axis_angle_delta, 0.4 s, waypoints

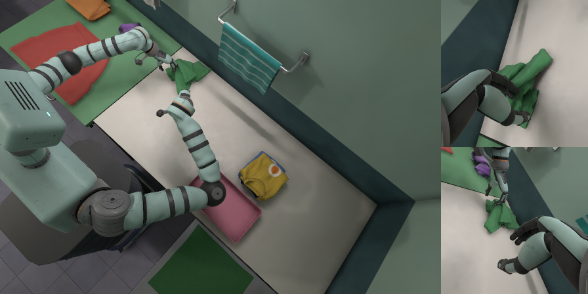R 538 -81 161, 7 5 -100, 81 57 9, 40, tips 12 13 104, 18 65 105, 3 66 105. L 654 148 50, 1 -1 -100, -63 78 -2, 36, tips 12 -15 105, 18 -63 106, 3 -64 105. Base. Camera 232 -432 1037, 29 13 -95, 66 -75 10

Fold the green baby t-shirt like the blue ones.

right position: 0.0 0.0 0.0; gripper: 4.0; thumb: 0.0 0.0 0.0; index: 0.0 0.0 0.0; middle: 0.0 0.0 0.0
left position: 0.4 0.0 -0.6; rotation: 0.03 0.02 -1.00 12.4; gripper: 3.6; thumb: 0.0 0.0 0.0; index: -0.1 0.0 0.0; middle: 0.0 0.0 0.0
base: 0.0 0.0 0.0
